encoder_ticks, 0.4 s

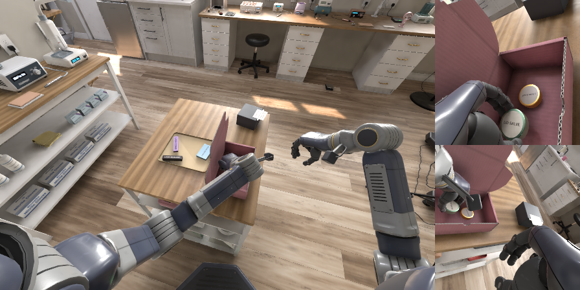R joints 61 42 -54 100 55 -87 -23, 492 -264 1004, 0 0 -100, 82 57 0, 24, tips 15 27 124, 24 66 126, 6 67 125, -10 40 66, -21 39 60. L joints -24 32 -28 67 -22 -88 77, 512 -30 854, 0 0 -100, -88 -48 0, 40, tips 15 -18 124, 24 -74 126, 7 -72 125, -10 -42 56, -22 -42 51. Torso joints 653. Base. Head 4 50. Camera 110 4 1510, 64 5 -77, 7 -100 0
2739,2528,1435,3185,2677,1054,1783,24,15,27,124,24,66,126,6,67,125,-10,40,66,-21,39,60,1776,2414,1729,2816,1801,1046,2922,40,15,-18,124,24,-74,126,7,-72,125,-10,-42,56,-22,-42,51,653,0,0,2048,2093,2616

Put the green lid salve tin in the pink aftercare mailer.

2739,2528,1434,3185,2677,1054,1783,24,15,27,124,24,66,126,6,67,125,-10,40,65,-21,39,60,1770,2400,1727,2762,1793,1103,2955,25,16,-31,122,23,-65,124,6,-65,123,-10,-43,56,-21,-41,51,653,0,0,2048,2092,2617
